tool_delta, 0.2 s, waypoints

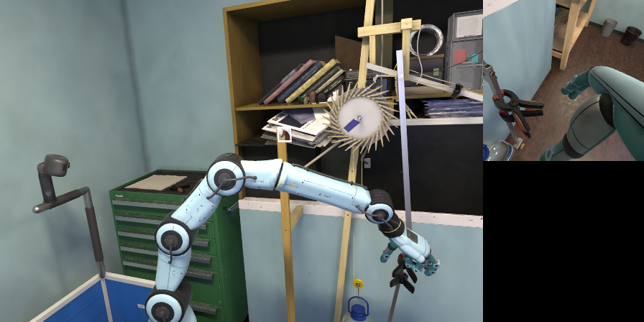R 470 600 976, -2 92 40, 93 17 -33, 108, tips 18 -8 148, 28 118 149, 7 119 149, -12 48 79, -26 46 71. Camera 1512, -2 23 97, 100 8 0

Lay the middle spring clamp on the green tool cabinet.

R533521523497502506501t500500500i500500500m500500500r500500500l500500500
